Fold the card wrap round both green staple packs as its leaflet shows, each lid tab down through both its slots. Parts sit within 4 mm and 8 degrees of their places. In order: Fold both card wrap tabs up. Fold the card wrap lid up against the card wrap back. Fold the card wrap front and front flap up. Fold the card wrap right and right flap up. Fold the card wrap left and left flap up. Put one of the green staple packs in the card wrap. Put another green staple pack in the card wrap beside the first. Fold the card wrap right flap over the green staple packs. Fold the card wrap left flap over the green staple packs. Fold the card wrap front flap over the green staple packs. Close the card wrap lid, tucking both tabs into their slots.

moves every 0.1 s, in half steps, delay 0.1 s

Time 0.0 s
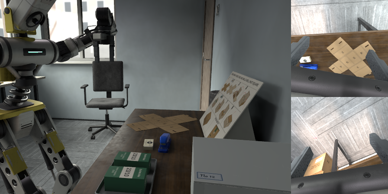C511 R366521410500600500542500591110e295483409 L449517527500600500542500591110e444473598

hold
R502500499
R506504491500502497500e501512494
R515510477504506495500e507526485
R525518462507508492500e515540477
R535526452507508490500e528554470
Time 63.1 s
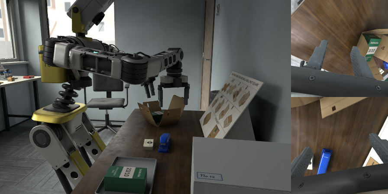C511 R528563492500600500595500530110e488519433 L507571583521590461544456421046e436505642

R450508383500514500500
R450508383498514501500
R449508386500514503500
R449508386500514503500
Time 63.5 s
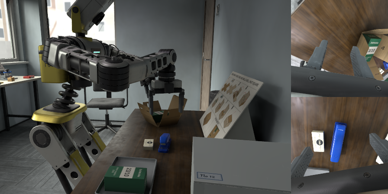C511 R517565466501600500598499519110e473520409 L507571583521590461544456421046e436505642

R450508383498514501500
R450506383500514500500
R450508383500516500500
R451508385498516501500
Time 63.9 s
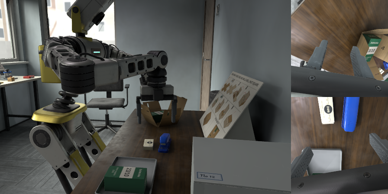C511 R505567437501600500600499507110e446517389 L507571583521590461544456421046e436505642

R451506385500514503500
R451506385500514503500
R450506383500514500500
R450508383500514500500
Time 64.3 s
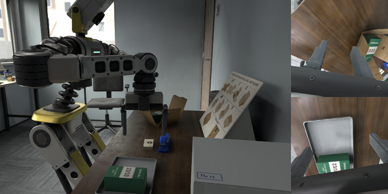C511 R496568415500600500600500497110e430513384 L507571583521590461544456421046e436505642

R452510389500514500500
R464518417
R478526449498504501500
R491518477
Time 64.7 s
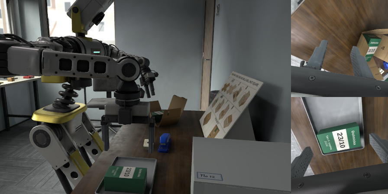C511 R486571392500600501599500489110e415507383 L507571583521590462544456421046e436505642

hold
R500500500
hold
R500502500
R501510502
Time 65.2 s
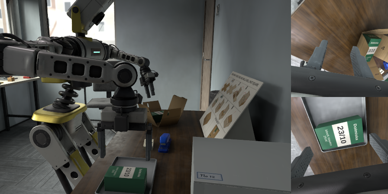C511 R485573389500600500599500488110e414507383 L507571583521590462544456421046e436505642

R501522502
R501536502
R501544502
R501546502
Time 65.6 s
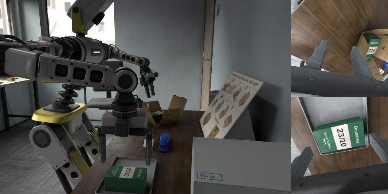C511 R485578389500600500599500488110e415508383 L507571583521590462544456421046e436505642

R500546500
R500538500
R500526500
R500512500
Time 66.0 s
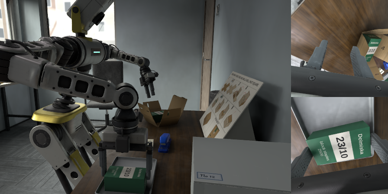C511 R485587389499600500599501487110e417510383 L507571583521590462544456421046e436505642

R500504500
hold
R500500500500500500460
R500500500500500500460
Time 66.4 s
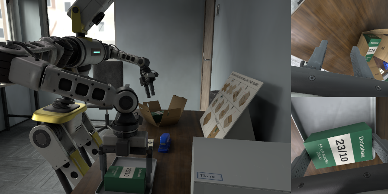C511 R485589389500600500599500487110e417511383 L507571583521590462544456421046e436505642

R500500500500500500490
R500500500500500500490
R500500500500500500490
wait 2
R500472500
R501440502
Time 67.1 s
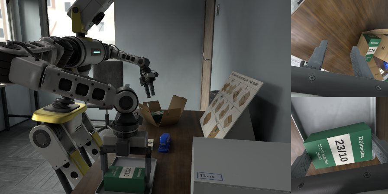C511 R485589389499600500599501487104e417511383 L507571583521590462544456421046e436505642

R507412512
R513402528
R526424560500492500500
R540456589500484500500
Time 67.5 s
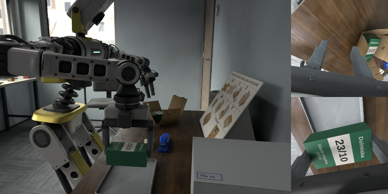C511 R487570394500600500599500488104e415508383 L507571583521590462544456421046e436505642

R548480603500482500500e575524505
R549490608500482500500e580524508
R550494610502482499500e589526517
R550494610502484499500e596530527
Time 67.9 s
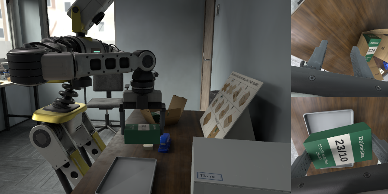C511 R497566417500600500600500502104e430513384 L507571583521590462544456421046e436505642

R549492608500484500500e595526532
R547492609500482500500e597520541
R549494608502482499500e598516553
R549494608502482499500e592514559
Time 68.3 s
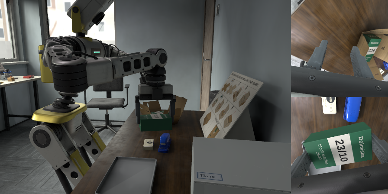C511 R508564441500600500599500515104e451518392 L507571583521590462544456421046e436505642

R549492608500482500500e591506567
R549492608500482500500
R549492608502482499500
R547494609502482499500
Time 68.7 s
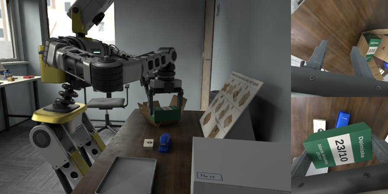C511 R520563468499600500595501530104e476520412 L507571583521590462544456421046e436506642

R547494609502482499500
R547494609499482498500
R544492609499484498500
R537492609502484499500
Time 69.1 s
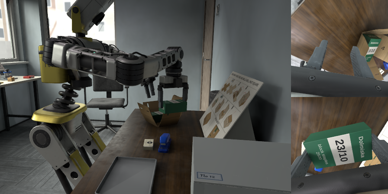C511 R528562489499600499591501541104e486519428 L507571583521590462544456421046e436506642

R514496611502488499500
R488500613502494499500
R466508609
R455520597
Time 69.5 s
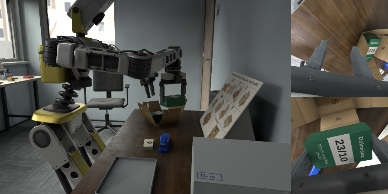C511 R529562514500600500588500547104e492516450 L507571583521590462544456421046e436506642

R462536567
R480544537
R492530513
hold
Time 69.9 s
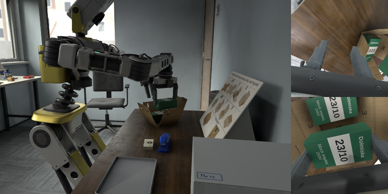C511 R522570526500600500588500547104e492520461 L507571583521590462544456421046e436506642

hold
hold
R500510500
R500524500
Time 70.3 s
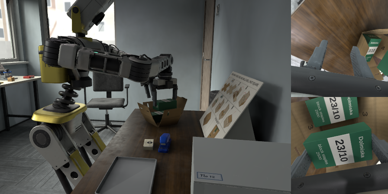C511 R522570526500600500588500547104e492520461 L507571583521590462544456421046e436506642

R500540500e494526505
R501548502
R500550500
R500548500
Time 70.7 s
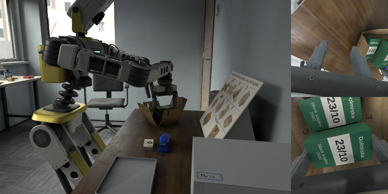C511 R522579527500600500588500547104e491525462 L507571583521590462544456421046e436505642

R502540499
R500530500
R500518500
R500512500
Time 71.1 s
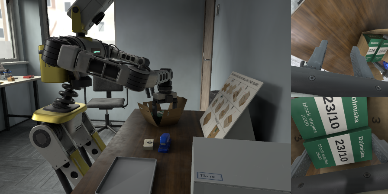C511 R522588526500600500588500547104e489529462 L507571583521590462544456421046e436505642

R500508500
R500506500500500500510
hold
hold
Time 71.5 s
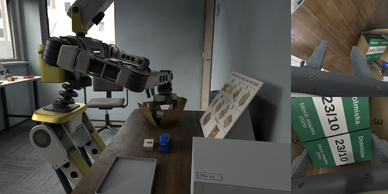C511 R522589526500600500588500547110e489530463 L507571583521590462544456421046e436505642

hold
hold
hold
R500474500
R499446498
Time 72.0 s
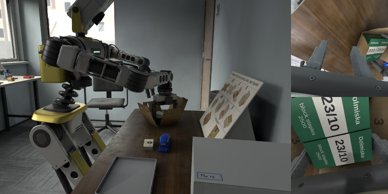C511 R522589526500600500588500547110e489530462 L507571583521590462544456421046e436505642

R502418496
R503406490499494498460 L500496497
R506424481496472491460 L503482483506502505500
R507452472494446482460 L507468462515502514540
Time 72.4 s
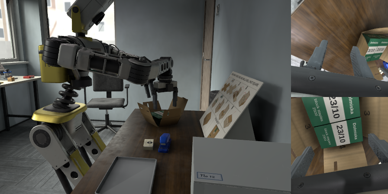C511 R523571525502600500586499551089e491522460 L507570582520590462544457421046e436505642

R511472467494432478460e503482456 L519470431521502522540
R511480465492428476460 L530482409527502527540
R512486462492426476464 L536496400528504529524
R513488461492426476500 L535504402527504527500e672490407
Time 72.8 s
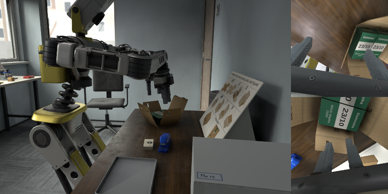C511 R525565518520598500548490587010e492517451 L512565567503598478548479415110e461506638

R512492462491426474500 L528506420523502521500e626490408
R512496462491426474500 L519506441516502515500e581490428
R512500462492426476500 L509504469509502509500e542500459
R513502463492428476500 Le514502485
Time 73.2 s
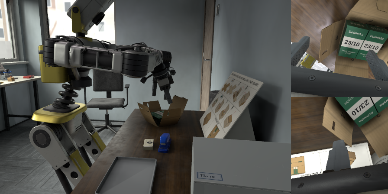C511 R528563508537592512484493599000e488514432 L518566551487599494548501412110e492504618

R510504470493440480500 L500500500
R506504478495458486500
R503502488497478492500
hold
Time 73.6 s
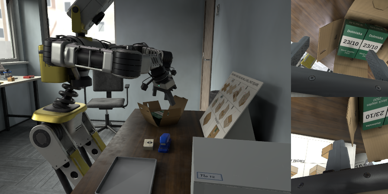C511 R530564503542588522453500588000e484513423 L518566551487599494548501412110e492504618

hold
hold
R500516503 L500516500
R498530504 L500534500
R498536504 L502552499
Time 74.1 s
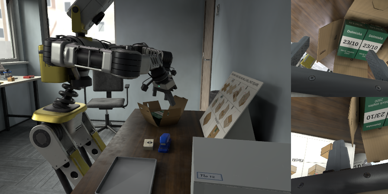C511 R530565503542588522452500588000e484514422 L518567551488599494548500412110e492505618

R496532508 L500560497
R482516533 L499554498
R468496558 L498540501
R467490564 L501530502
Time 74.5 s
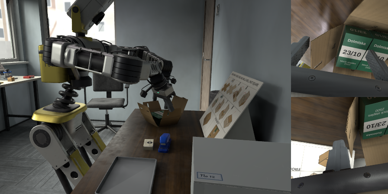C511 R528572507542588522453500588000e485517425 L518579550487599494547501412110e493509617

R471496556 L500524500
R478506541 L500514500
R482516533 L498508501500498500500
R486522525
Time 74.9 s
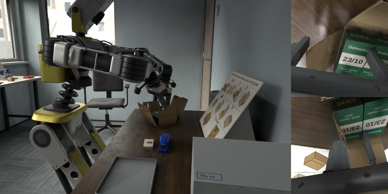C511 R521571519542588522453501588000e489518435 L518583551488599493547500412109e493511617

R488526521 L500504500
R490530517 L500488500e505486496
R494532512 L500470500502500503460e501484502
R496534505 L499452498499500506460e498484504
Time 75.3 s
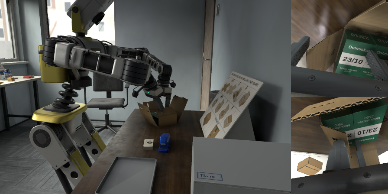C511 R519576524542588522453500588000e489521440 L518583551488599493548499412110e493510617

R498532501 L497448500495500511460e498480504
R499522498 L498458497494500512476
L499474491494500512500
R499506498 L510484473496500508500
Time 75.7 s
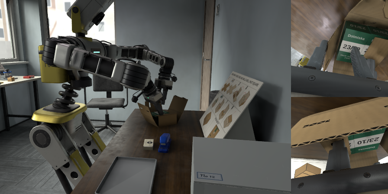C511 R518582524542588523452500588000e489525441 L517573550482598490548500412046e492507617

R499506498500500503500 L523492456
L523502454
L519512461
L518518470
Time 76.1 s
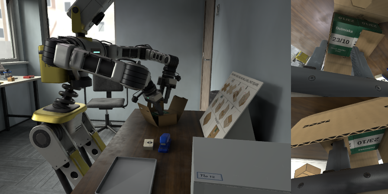C511 R518582525542588523452500588000e489525441 L521571542479597489548500412046e498507611

L516524474
L512530479
L508536484
L504536492
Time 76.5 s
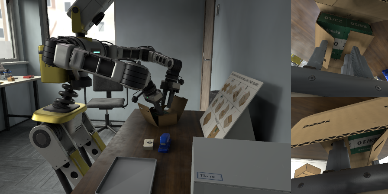C511 R518582525542588523452500588000e489525441 L524576537478597489548500412046e501510605

R498502497 L502532499
R494486492 L500520503
R488464487
R467446485
